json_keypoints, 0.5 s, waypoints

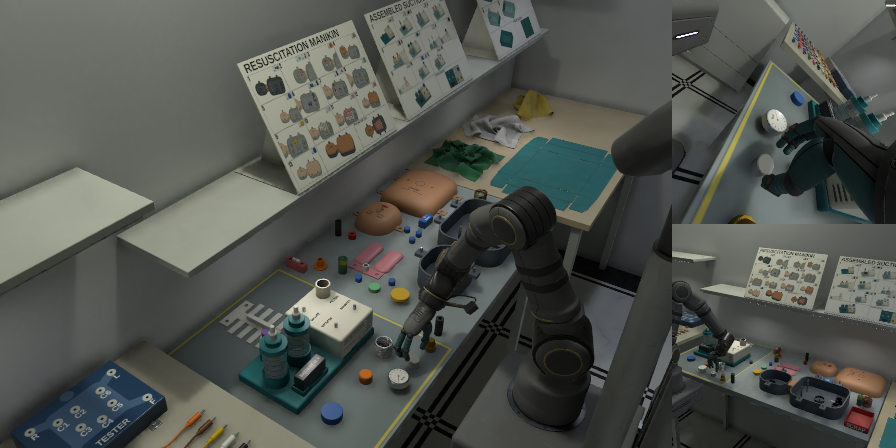R 355 2 44, 0 0 -100, 34 94 0, 39, tips 12 14 105, 20 65 105, 5 65 105. Base. Camera -68 885 1018, 49 -68 -55, -81 -58 0
{"arm": {"points": [355.1, 1.8, 164.0, 345.0, -25.9, 44.0, 365.1, 29.4, 44.0], "thumb": [12.4, 13.7, 104.5], "index": [20.2, 64.8, 105.3], "middle": [5.2, 65.4, 105.3]}, "base": [0.0, 0.0, 0.000]}

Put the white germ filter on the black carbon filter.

{"arm": {"points": [350.5, 2.7, 147.9, 340.5, -25.2, 27.9, 360.7, 30.3, 27.8], "thumb": [12.5, 13.7, 104.5], "middle": [5.2, 65.9, 105.3]}, "base": [-0.1, 0.0, 0.000]}
